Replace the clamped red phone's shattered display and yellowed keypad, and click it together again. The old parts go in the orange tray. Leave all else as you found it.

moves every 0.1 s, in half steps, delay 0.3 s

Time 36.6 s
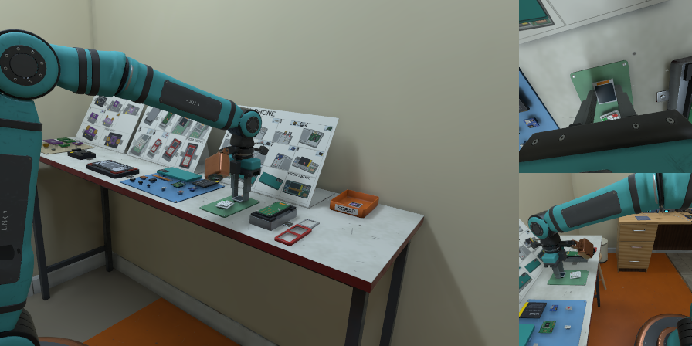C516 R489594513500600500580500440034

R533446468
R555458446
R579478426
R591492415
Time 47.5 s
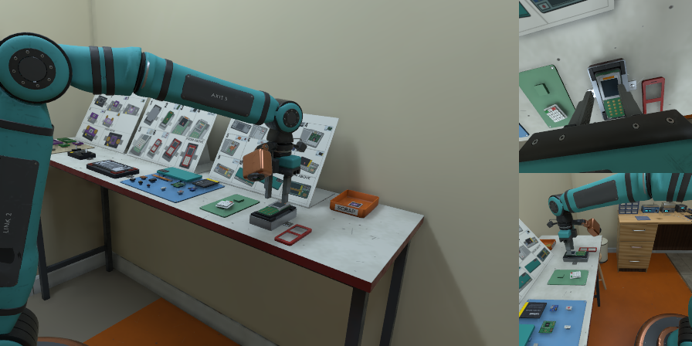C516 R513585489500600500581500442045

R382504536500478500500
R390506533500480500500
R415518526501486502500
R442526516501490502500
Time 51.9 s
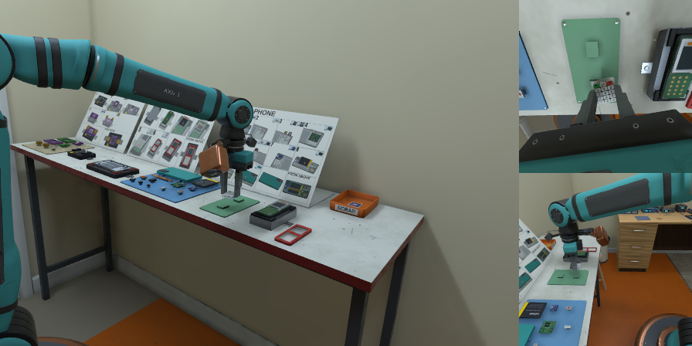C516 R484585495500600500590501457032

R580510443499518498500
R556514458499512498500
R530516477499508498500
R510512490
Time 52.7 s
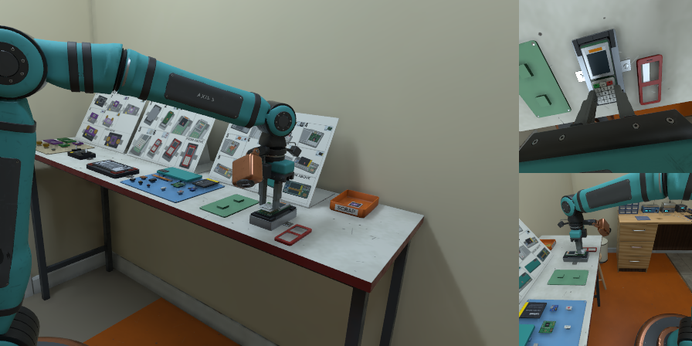C516 R509586477500600500580500440032

R499504498
R496506498
R496508498
R497508500
hold
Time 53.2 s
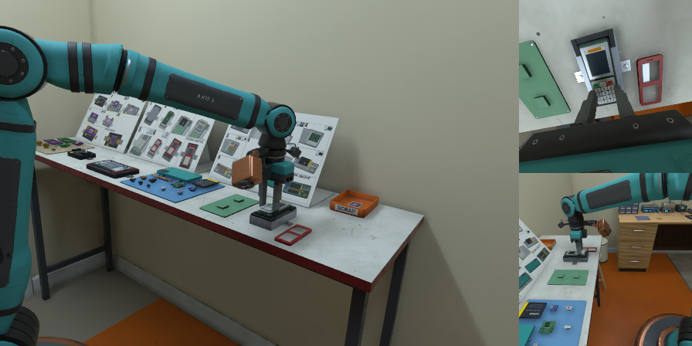C516 R509587477500600500580500440032

R499506498
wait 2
R499502498500500500510
R499500498500500500509
hold
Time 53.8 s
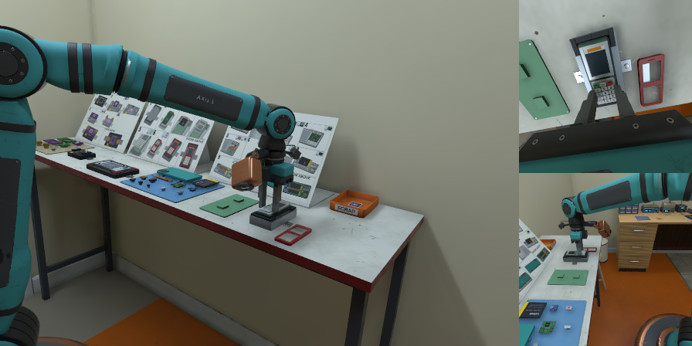C516 R509588477500600500580500440032

hold
hold
hold
R498496501
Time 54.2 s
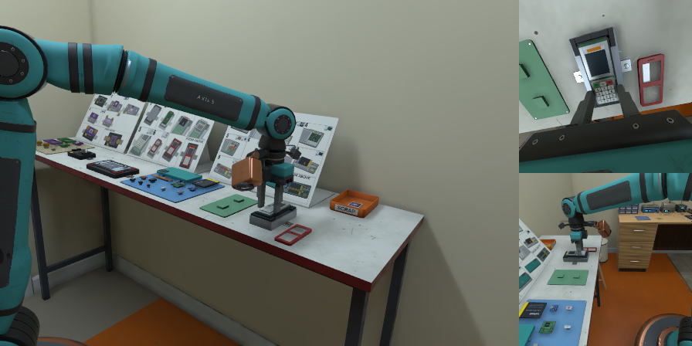C516 R509588477500600500580500440041

R499490498500500500517
R509482488
R523480470
R545484446
R559494428
R564506422
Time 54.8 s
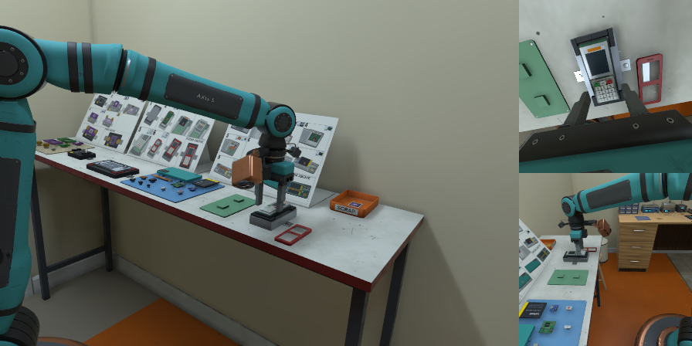C516 R510586476500600500580500440058

R559520428
R542532449
R524542469
R509536488
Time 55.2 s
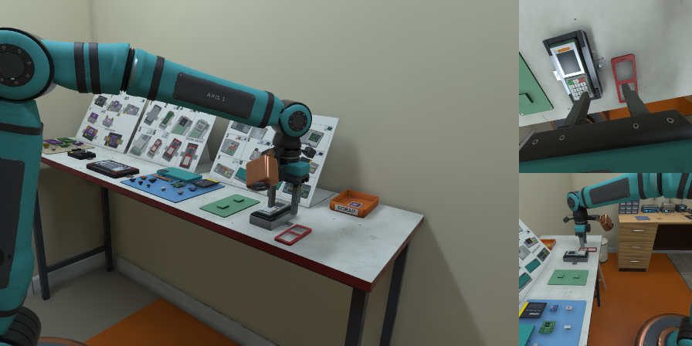C516 R519584466500600500580501440058

R502524496
R499512498
hold
hold
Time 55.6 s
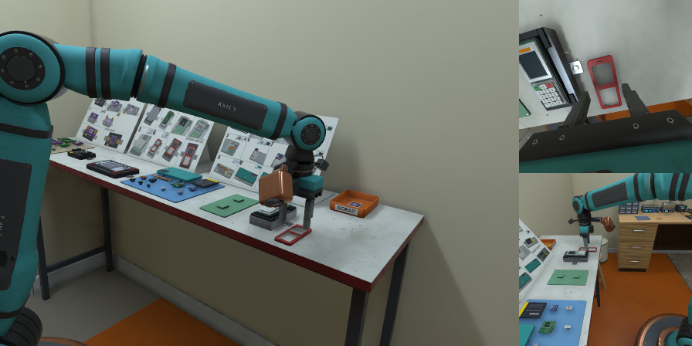C516 R525591459500600500580501440058

R498502501
hold
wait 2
R497512500
R498522501
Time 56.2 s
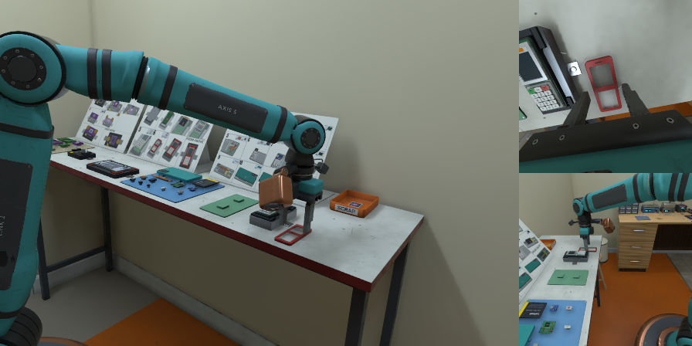C516 R525592459500600500580500440058

R498526501
R500522500
R499516498
hold
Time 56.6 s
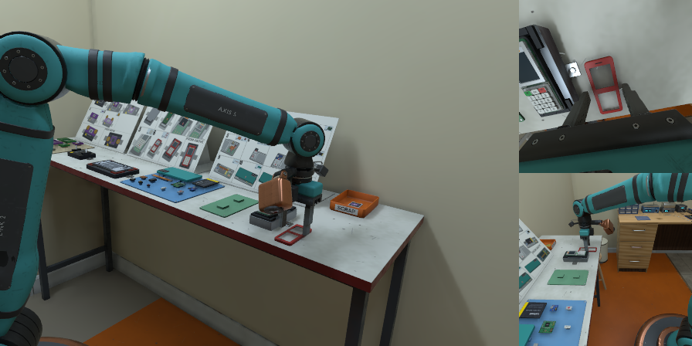C516 R525594459500600500580500440058

R497506500
hold
R498502501500500500478
hold
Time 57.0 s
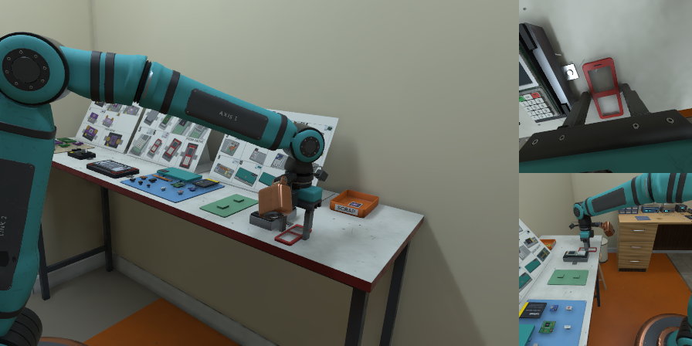C516 R525597459500600500580500440058

hold
hold
hold
hold
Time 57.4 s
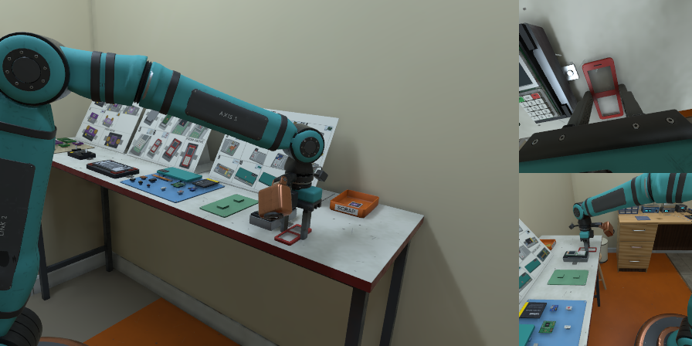C516 R525597459500600500580500440047

R499494498
R499486498
R499470498
R497456502
R491442512
R483436528
R469450556
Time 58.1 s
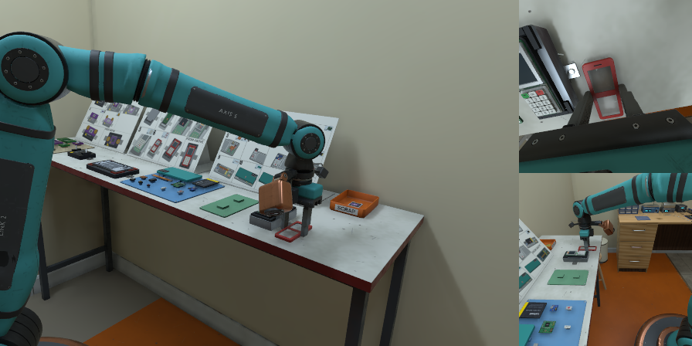C516 R525594459500600500580500440047

R457468582
R450490597
R452502596
R462514573
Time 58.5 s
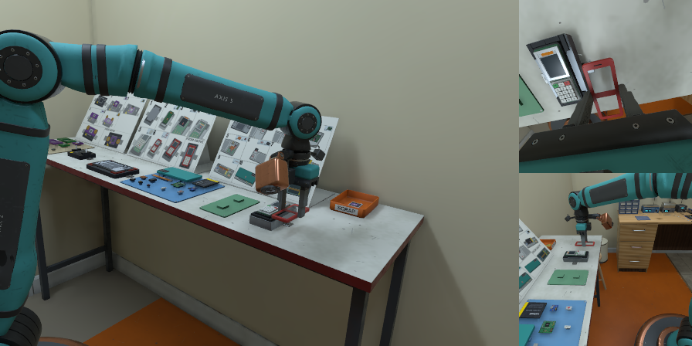C516 R522584465500600500580500440047

R475520546
R488518521
hold
hold
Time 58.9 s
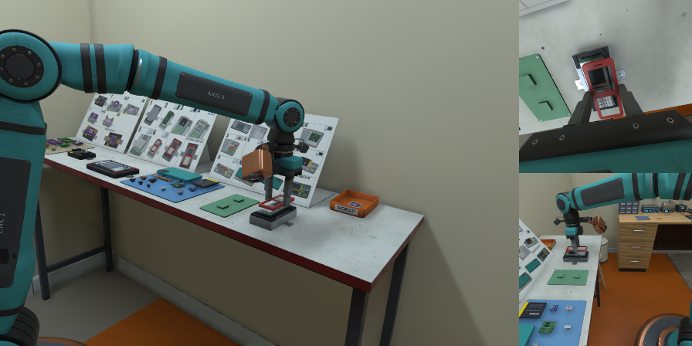C516 R514584481500600499580500440047

hold
R497506500
R497512500
R497514500
R499514498
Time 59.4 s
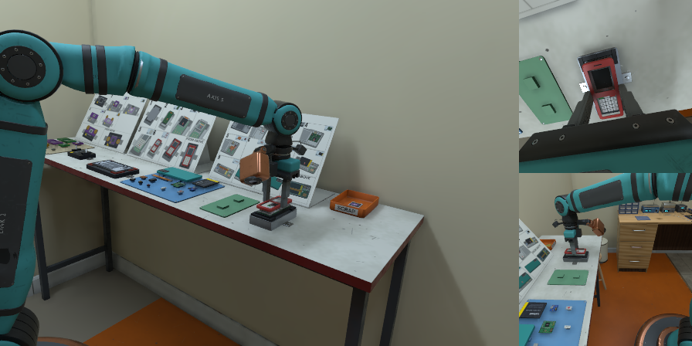C516 R514586482500600500580500440047

R499514498
R499516498
R499516498
R499520498
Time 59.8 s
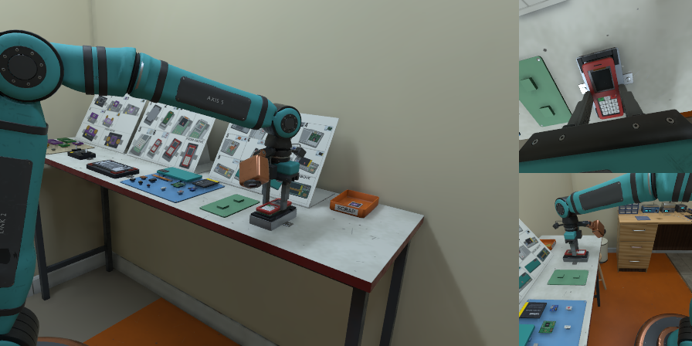C516 R513588482500600500580500440047

R499524498
R499526498
hold
R497522500
R497516500
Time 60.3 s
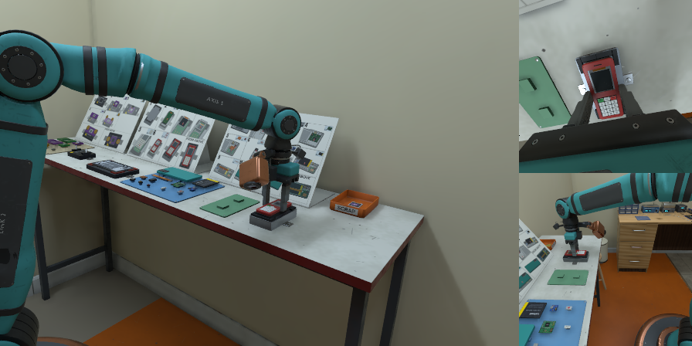C516 R514589482500600500580500440047

R497510500
R497504500
R499498498
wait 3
R497498500500500500510
R497500500500500500509
hold
R499502498
R499502498
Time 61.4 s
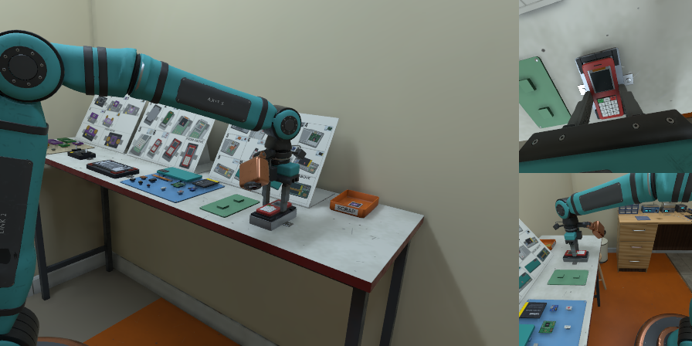C516 R514589482500600500580500440053

hold
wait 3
R499476498
R498446497500500500540
R490410490500500500540
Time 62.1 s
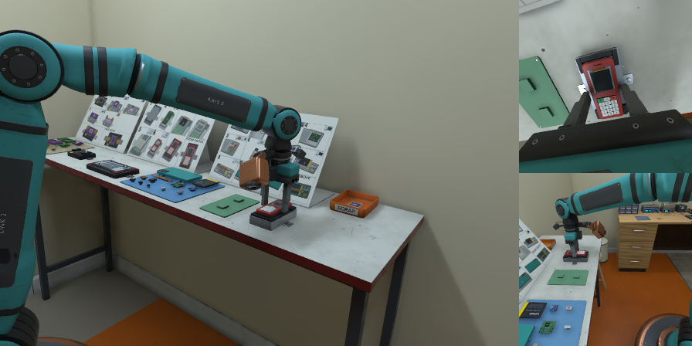C516 R513589482500600500580500440056

R484390482500500500540
R477388472500500500520
R475396466
R477422470
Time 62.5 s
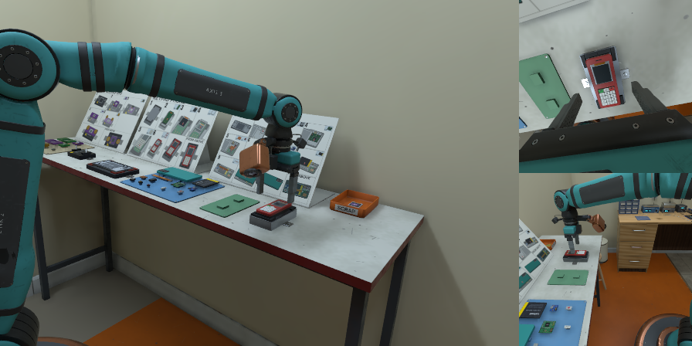C516 R513579481500600500580500440101

R482446476
R488472487
hold
hold
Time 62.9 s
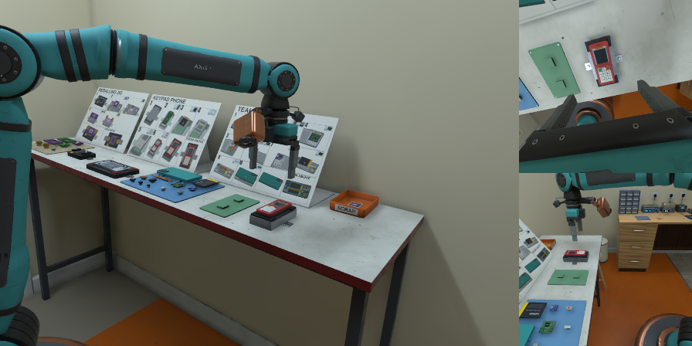C516 R509561476500600500580500440110

hold
hold
hold
hold
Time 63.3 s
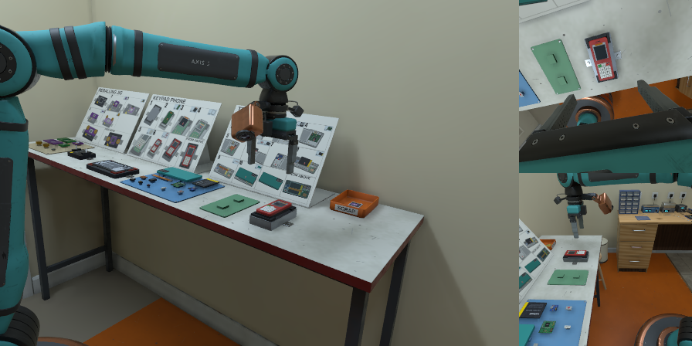C516 R508559475500600500580500440110

hold
hold
hold
hold
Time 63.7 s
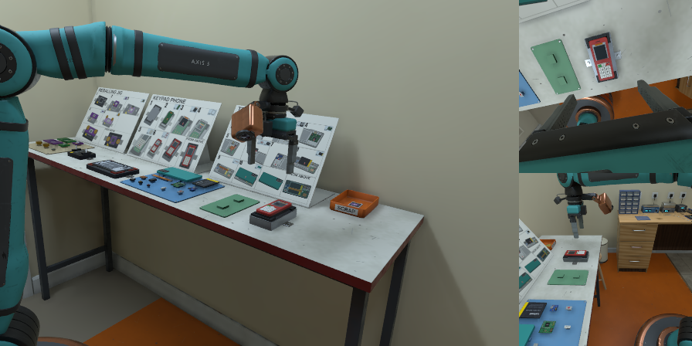C516 R508559475500600500580500440110

hold
hold
hold
hold
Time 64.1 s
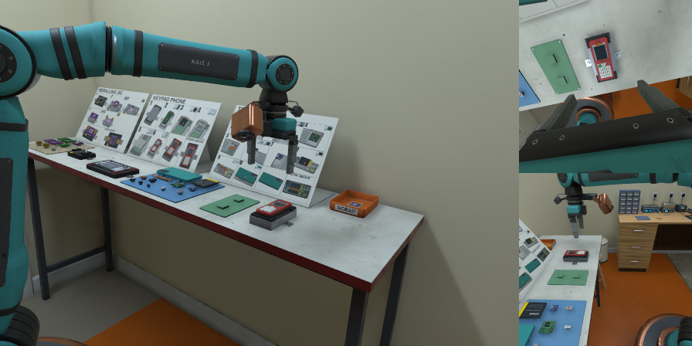C516 R508559475500600500580500440110

done
